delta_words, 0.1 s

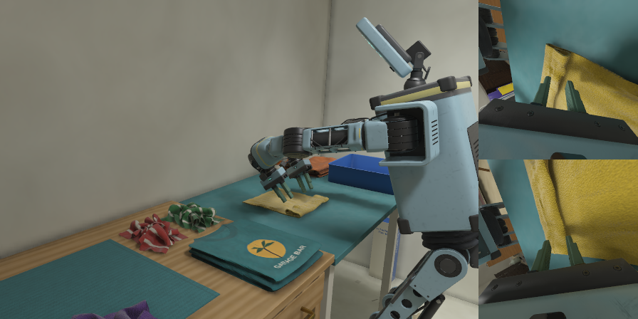R 319 522 1609, 34 78 -52, -62 61 50, 30. L 211 522 1477, 59 78 -22, -63 61 49, 29. Base. Camera 1381, 0 24 97, 100 -2 0

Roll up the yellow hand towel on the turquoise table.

R right 4 up 5 near 3 tipaway 5 tipleft 6 open 4 L right 3 up 5 near 3 tipaway 5 tipleft 6 open 5 B500500500
